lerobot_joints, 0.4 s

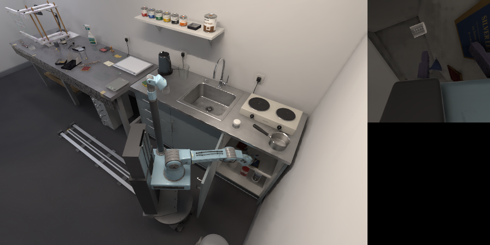R joints -8 90 19 59 -15 -38 94, 802 272 98, 80 48 -37, -32 -19 -93, 72. Torso joints 459. Base. Camera 158 -710 1558, -2 69 -72, 100 3 -1
{"j1.pos": -8.3, "j2.pos": 89.9, "j3.pos": 18.6, "j4.pos": 58.5, "j5.pos": -14.7, "j6.pos": -37.7, "j7.pos": 94.5, "grip.pos": 100, "t1.pos": 458.9, "forward.pos": 0.0, "left.pos": 0.0, "turn_left.pos": 0.0}

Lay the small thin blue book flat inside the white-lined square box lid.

{"j1.pos": -9.0, "j2.pos": 90.6, "j3.pos": 17.3, "j4.pos": 57.3, "j5.pos": -14.9, "j6.pos": -37.7, "j7.pos": 96.1, "grip.pos": 100, "t1.pos": 458.5, "forward.pos": -0.1, "left.pos": 0.0, "turn_left.pos": 0.0}
